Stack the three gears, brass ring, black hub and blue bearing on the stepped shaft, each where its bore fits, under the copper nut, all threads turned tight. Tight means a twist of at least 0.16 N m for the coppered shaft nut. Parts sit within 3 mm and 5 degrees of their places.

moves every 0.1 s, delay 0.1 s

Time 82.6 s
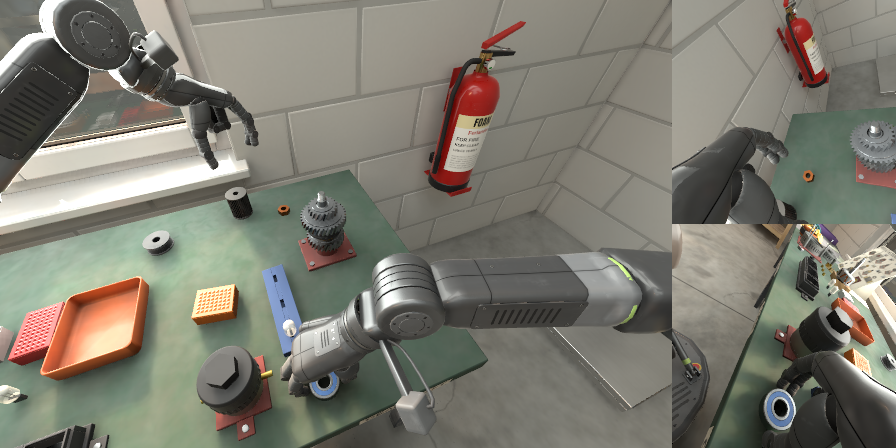C545 R493616283501600500401500486046t515516625i524577625m506577625r490540566l479539560e594562284 L453562363512599493446501416074t515498624i524408626m507409625r490459566l478461560e391549291 E510532

Rt500504500i500495500m500495500
Rt500507499i500497500m500497499
Rt501522495i499491498m500491497r500500498l500500498
Rt503535489i498484496m500485494r500500497
Rt504538487i498482495m500482493l501500497
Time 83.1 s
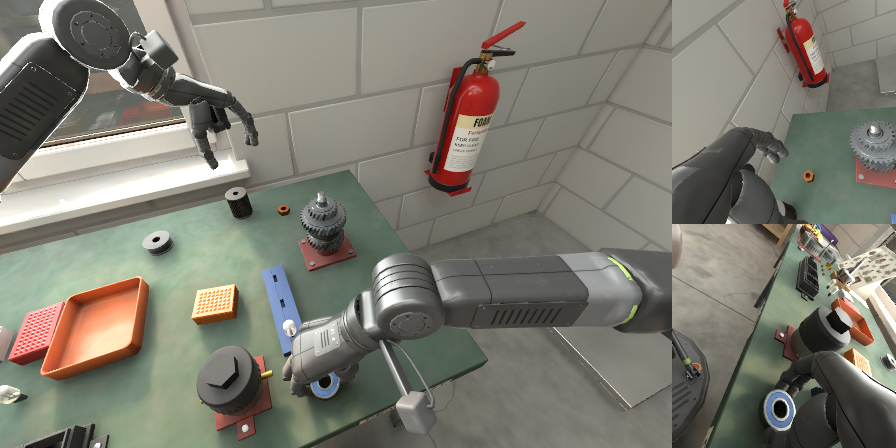C545 R493616283500600500401500486039t515519624i524574625m506573625r490540565l479539558e594562284 L453562363512599493446501416074t515498624i524408626m507409625r490459566l478461560e391549291 E510532

Rt504538487i498479495m499480493r500500497l501501497
Rr500500497
R500493500500501501500r500500497l500500498
R501483502m500481493r500500497l500500498
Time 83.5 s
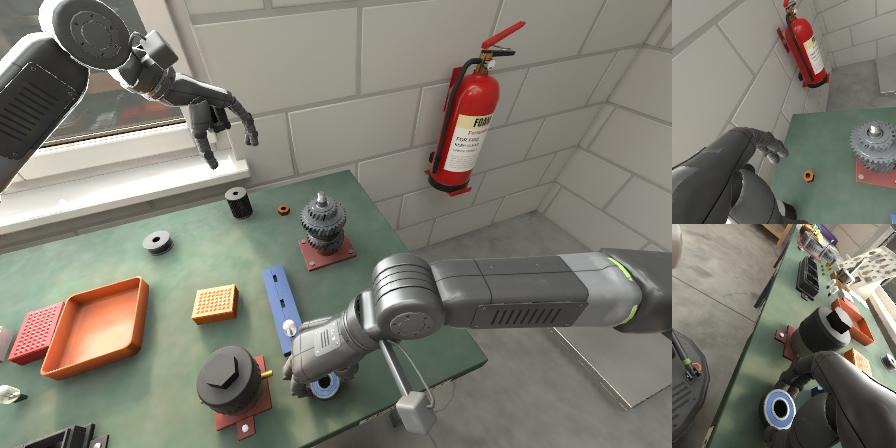C545 R493616283500600500401500487038t515520624i525573626m505572625r490540561l479540555e594562284 L453562363512599493446501416074t515498624i524408626m507409625r490459566l478461560e391549291 E510532

R501471510501504500500
R502463522501509500500r500501497l500501498
R502458533500513500500
R503457539500514500500
